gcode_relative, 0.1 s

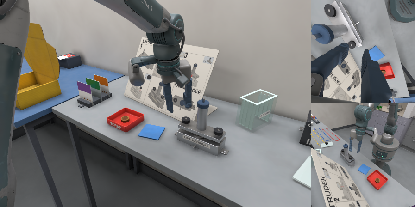R 578 -141 137, 16 -4 -99, -41 91 -10, 38. Camera -7 -267 473, 84 26 -47, 28 -96 -4

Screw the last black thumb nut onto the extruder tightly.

G91 G1 X-9.9 Y4.0 Z8.1 A1.5 B-3.9 C-6.9 S38.5
